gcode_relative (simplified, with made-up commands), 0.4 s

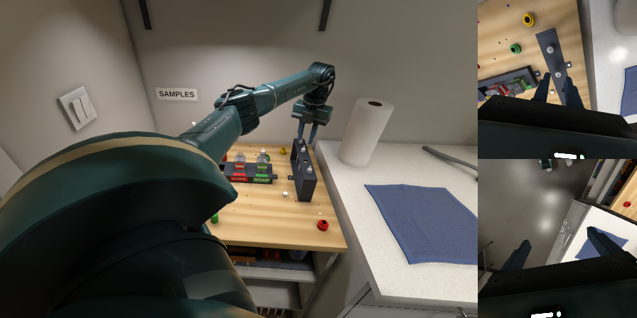R 401 -111 1240, 0 0 -100, 0 100 0, 110. L 573 486 1037, 0 0 -100, 44 -90 0, 28. Base. Head 60 38. Camera 73 75 1416, 40 68 -61, 87 -50 0

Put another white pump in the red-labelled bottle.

T2 G91 G1 X-1.6 Y-3.4 Z-29.0
